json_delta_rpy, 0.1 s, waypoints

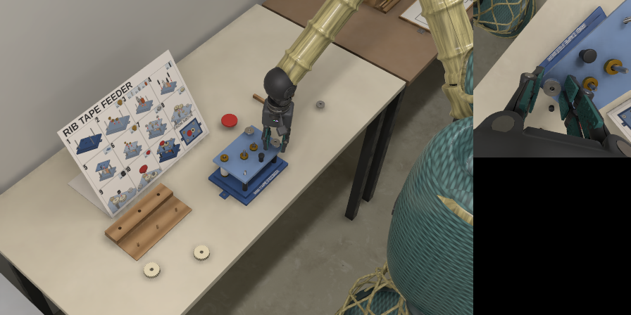R 581 -96 120, 0 0 -100, 96 29 0, 36. Base. Camera 154 985 1486, 28 -56 -78, -89 -46 0

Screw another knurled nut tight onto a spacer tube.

{"arm": {"position": {"x": 0.1, "y": 0.1, "z": -0.3}, "rotation": {"roll": 0.1, "pitch": 0.0, "yaw": 34.5}}, "base": {"forward": -0.1, "left": 0.1, "turn_left": 0.0}}
